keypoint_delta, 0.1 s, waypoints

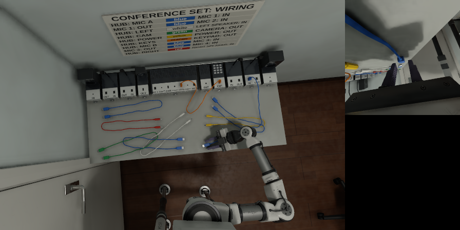R 191 1293 13, -78 57 -25, 30 1 -95, 31. Base. Camera 1319, 0 99 13, 100 0 0

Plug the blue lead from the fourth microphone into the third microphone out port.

R498507499501500501501500501 B501501500
